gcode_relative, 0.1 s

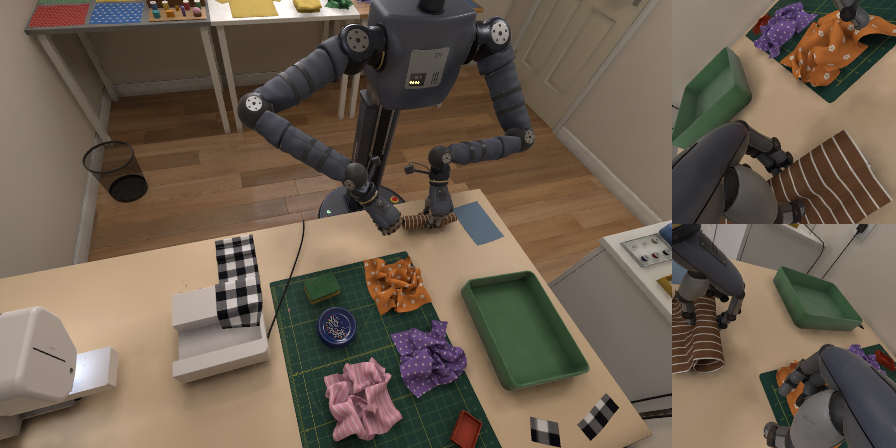R 446 -198 853, -3 12 -99, 73 68 6, 18, tips 15 23 124, 15 70 125, 7 43 74, -10 40 66, -22 40 60. L 421 -15 789, 1 1 -100, -99 13 -1, 23, tips 15 -22 125, 25 -60 126, 6 -60 126, -10 -41 59, -22 -41 53. Base. Camera 954 -574 1677, -54 23 -81, 28 96 8

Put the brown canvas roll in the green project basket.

T1 G91 G1 X0.0 Y0.0 Z0.0 A0.0 B0.0 C0.0 S18.2
T2 G91 G1 X0.2 Y-0.4 Z4.2 A-0.2 B-1.1 C-0.1 S8.5
